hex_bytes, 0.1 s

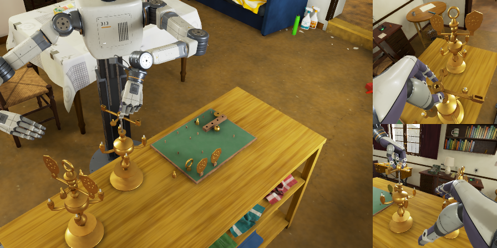R -533 978 1046, 65 72 24, 70 -44 -56, 96, tips 15 -12 123, 21 106 124, 4 106 125, -13 107 122, -28 104 102. L -214 946 1110, -38 93 -5, -13 0 99, 13, tips 15 -26 124, 15 -63 125, 7 -45 63, -10 -43 56, -22 -42 51. Base. Camera 2156, 3 66 75, 100 -4 0

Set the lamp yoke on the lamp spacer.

8008008008008008000008008008008008008008008008008008008008008008007EA806844800800800FFF800800800800800800800800800800800800800800800800800800
